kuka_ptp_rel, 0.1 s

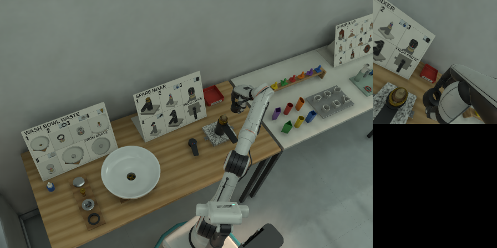R joints 61 27 61 5 78 -72, 485 -548 178, -1 1 -100, 96 -28 -1, 30, tips 21 31 176, 20 102 178, 9 64 89, -15 61 80, -31 59 73. Torso joints 305. Base. Camera -216 595 1752, 40 -43 -81, -62 -78 11

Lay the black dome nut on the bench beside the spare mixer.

PTP_REL {A1 0.52, A2 1.85, A3 0.09, A4 1.62, A5 -1.43, A6 -1.88}
GRIP(15.4)
